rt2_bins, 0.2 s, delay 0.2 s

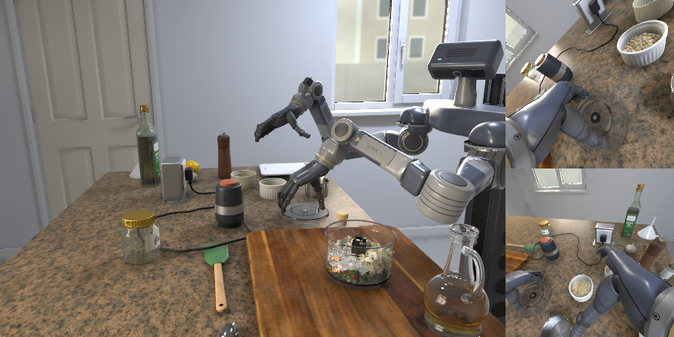R 584 -98 176, 4 63 -78, 100 -4 1, 96, tips 15 -36 107, 21 129 107, 4 131 108, -13 131 104, -31 124 85. L 564 128 25, 0 0 -100, -100 9 0, 95, tips 15 9 124, 21 -102 126, 4 -102 125, -12 -102 122, -28 -101 104. Camera 777 1154 403, -7 -97 -25, -100 8 -2

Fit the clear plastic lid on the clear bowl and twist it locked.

0 128 128 128 128 128 128 0 128 128 128 128 128 128 128 128 128 128 128 128 128 128 128 128 128 128 128 128 128 30 128 124 128 128 131 128 128 131 128 128 131 128 128 130 129
